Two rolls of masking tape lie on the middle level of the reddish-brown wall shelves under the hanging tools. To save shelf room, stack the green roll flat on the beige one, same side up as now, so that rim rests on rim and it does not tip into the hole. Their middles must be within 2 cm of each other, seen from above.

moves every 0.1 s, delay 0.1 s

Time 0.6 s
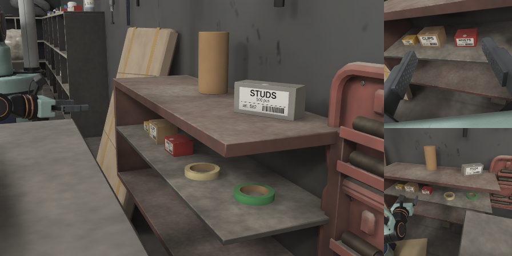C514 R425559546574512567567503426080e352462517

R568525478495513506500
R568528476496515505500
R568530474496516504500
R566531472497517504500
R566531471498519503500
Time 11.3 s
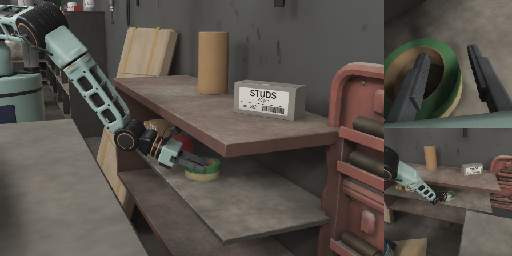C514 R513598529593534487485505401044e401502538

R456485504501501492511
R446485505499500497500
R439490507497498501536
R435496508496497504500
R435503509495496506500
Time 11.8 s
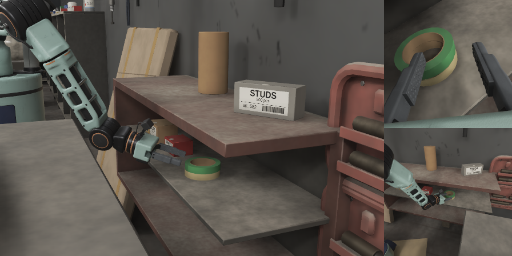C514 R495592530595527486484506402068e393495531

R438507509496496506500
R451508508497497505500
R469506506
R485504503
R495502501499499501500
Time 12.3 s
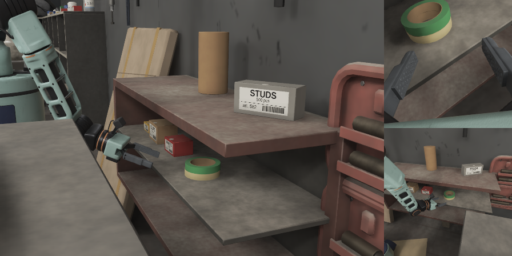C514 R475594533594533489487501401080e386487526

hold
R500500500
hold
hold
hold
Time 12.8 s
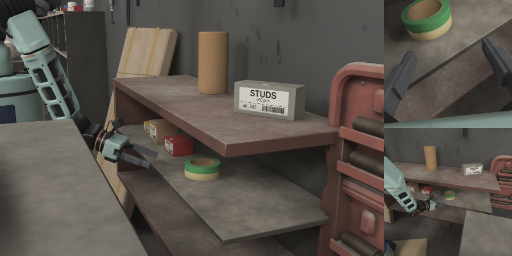C514 R475594533594533489488500401080e385487525

hold
hold
hold
hold
hold
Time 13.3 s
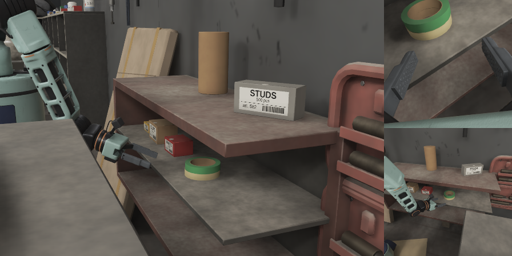C514 R475594533594533489488500401080e385487525

done
